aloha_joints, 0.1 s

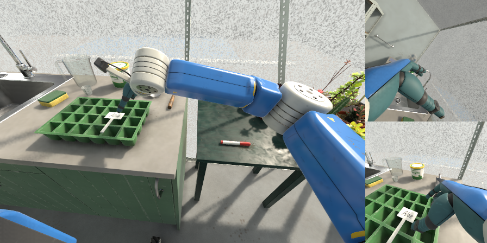R joints 90 21 -59 100 -129 74 -69, 506 242 1026, -1 62 -78, 100 2 0, 51, tips 15 2 124, 15 92 126, 6 44 74. L joints -2 84 58 131 32 -94 124, 410 510 1312, 99 14 -7, 12 -97 -20, 96, tips 15 12 123, 21 -106 124, 4 -106 125. Torso joints 484. Base. Head 6 41. Camera 136 13 1282, 75 8 -66, 11 -99 0
[-0.028, 1.470, 1.020, 2.294, 0.565, -1.637, 2.168, 1.00, 0.015, 0.012, 0.123, 0.021, -0.106, 0.124, 0.004, -0.106, 0.125, 1.572, 0.363, -1.037, 1.748, -2.256, 1.290, -1.204, 0.53, 0.015, 0.002, 0.124, 0.015, 0.092, 0.126, 0.006, 0.044, 0.074, 0.484, 0.000, 0.000, 0.000, 0.107, 0.722]

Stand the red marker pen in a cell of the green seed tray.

[-0.027, 1.473, 1.020, 2.293, 0.566, -1.638, 2.169, 1.00, 0.015, 0.012, 0.123, 0.021, -0.106, 0.124, 0.004, -0.106, 0.125, 1.532, 0.457, -1.017, 1.830, -2.231, 1.287, -1.228, 0.37, 0.015, 0.015, 0.124, 0.015, 0.081, 0.125, 0.006, 0.044, 0.074, 0.484, 0.000, 0.000, 0.000, 0.107, 0.722]
